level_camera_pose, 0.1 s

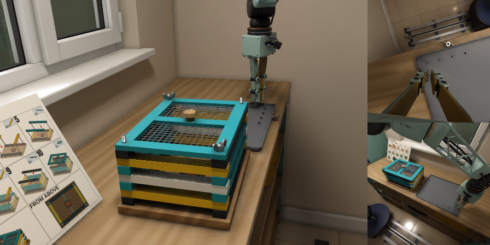R 275 430 1345, 0 100 0, -69 0 -73, 16. Base. Camera 492, -2 37 93, 100 5 0
R569607586500600500431500427016 B500500500

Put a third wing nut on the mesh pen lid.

R568608586500600500425500433016
